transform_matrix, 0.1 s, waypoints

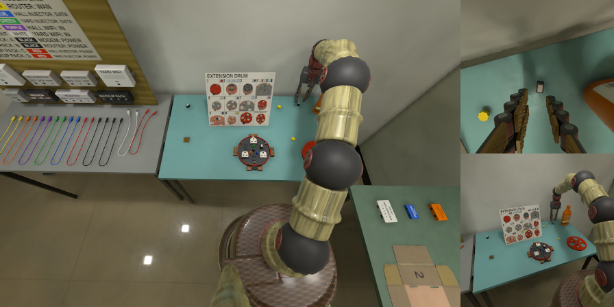R 755 -264 69, -1 0 -100, -31 -95 0, 27. Base. Camera 44 182 860, 45 -3 -89, -8 -100 0
matrix: 0.951 -0.309 -0.012 0.755 -0.309 -0.951 0.002 -0.264 -0.012 0.002 -1.000 0.069; gripper: 0.027
base: 0.000 0.000 0.000

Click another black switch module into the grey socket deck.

matrix: 0.885 -0.466 0.002 0.766 -0.465 -0.885 -0.008 -0.271 0.005 0.006 -1.000 0.051
